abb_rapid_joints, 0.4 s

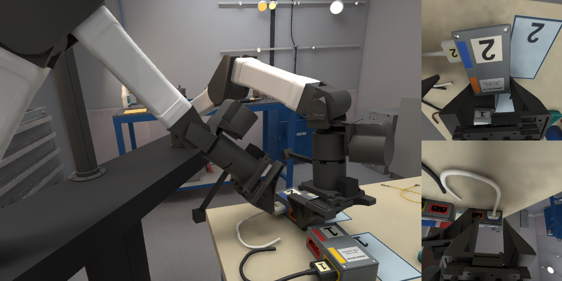R joints 47 35 108 -11 92 1, 418 79 43, 53 53 -66, -71 70 -2, 50. L joints 24 66 42 65 87 -19, 522 100 19, 10 -9 -99, 68 73 0, 70. Camera 525 -376 336, -43 86 -29, 90 43 -5
T_ROB_R: MoveAbsJ [47.2,34.9,107.8,-11.3,92.0,0.5], vmax, fine, tool0;
T_ROB_R: g_MoveTo 50.0;
T_ROB_L: MoveAbsJ [24.2,66.4,41.5,64.6,87.4,-18.7], vmax, fine, tool0;
T_ROB_L: g_MoveTo 69.8;

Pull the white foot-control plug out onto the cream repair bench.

T_ROB_R: MoveAbsJ [46.9,38.3,102.3,-11.2,90.0,0.1], vmax, fine, tool0;
T_ROB_L: MoveAbsJ [24.1,65.0,45.8,63.3,87.5,-18.7], vmax, fine, tool0;
